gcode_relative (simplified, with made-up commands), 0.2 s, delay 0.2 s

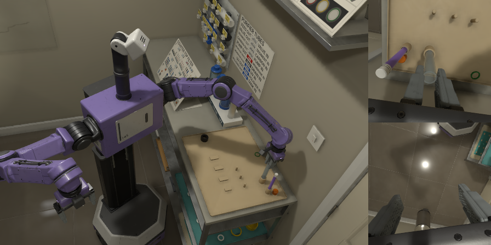R 380 -409 400, 0 0 -100, 0 100 0, 94. L 609 455 160, 0 0 -100, -90 43 0, 22. Base. Camera 953 -535 1366, -49 50 -72, 66 74 7

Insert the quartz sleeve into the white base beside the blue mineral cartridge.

T2 G91 G1 X-6.6 Y-0.8 Z41.6 A0.0 B0.0 C-2.0 S11.9
